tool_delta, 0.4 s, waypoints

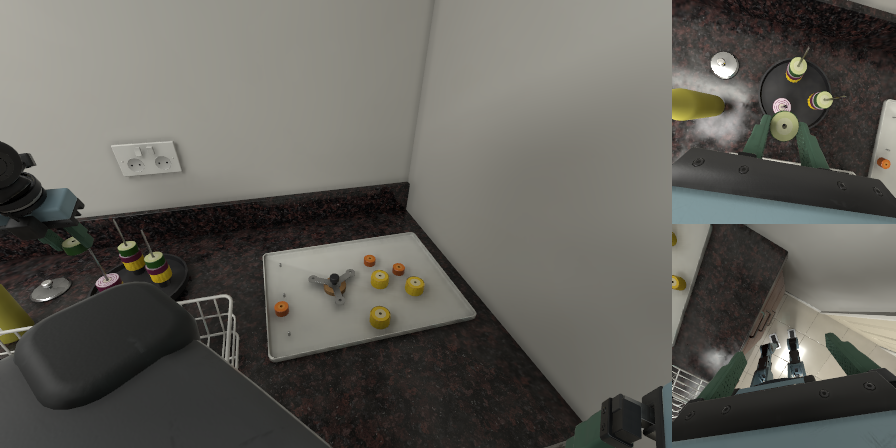R 238 278 58, 10 98 14, 82 0 -57, 110. L -499 346 451, -8 93 35, 98 0 21, 37. Base. Head 35 34. Camera 554, 0 56 83, 100 0 0

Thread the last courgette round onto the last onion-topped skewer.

R500500500 L524499513500500500490 B500500500 E500500
